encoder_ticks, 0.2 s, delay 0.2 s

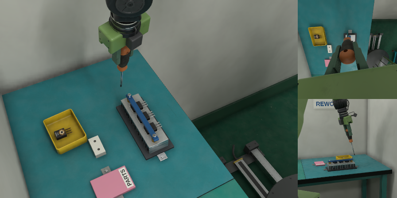R joints -1 27 111 -22 35 -123, 797 -42 231, 16 -21 -96, -63 -77 7, 31. Torso joints 599. Base. Camera 625 533 769, 12 -64 -76, -99 -17 -1
2039,2356,3307,1796,2448,647,31,599,0,0,2048

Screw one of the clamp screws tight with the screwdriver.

2092,2369,3255,2024,2549,275,1,599,0,0,2048
